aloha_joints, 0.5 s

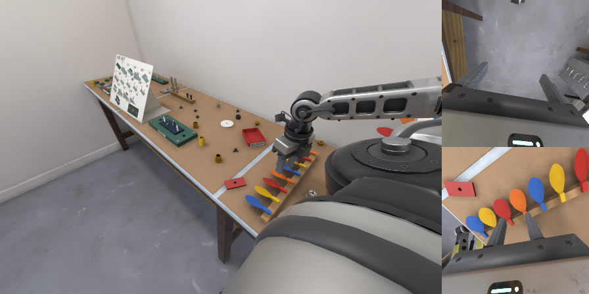R joints 67 119 -87 129 -93 70 26, 205 -465 879, 0 -1 -100, -27 -96 1, 40. L joints 134 35 -113 86 124 -97 46, 449 187 1144, 0 0 -100, 0 100 0, 110. Torso joints 384. Base. Head -46 40. Camera 99 -61 1267, 53 -55 -64, -72 -70 0
[2.333, 0.617, -1.974, 1.505, 2.166, -1.691, 0.799, 1.00, 1.165, 2.070, -1.512, 2.243, -1.615, 1.216, 0.462, 0.36, 0.384, 0.000, 0.000, 0.000, -0.800, 0.700]

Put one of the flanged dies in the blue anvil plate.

[2.332, 0.617, -1.975, 1.505, 2.166, -1.690, 0.799, 1.00, 1.154, 2.341, -1.789, 2.264, -1.683, 0.986, 0.300, 0.36, 0.384, 0.000, 0.000, 0.000, -0.799, 0.700]
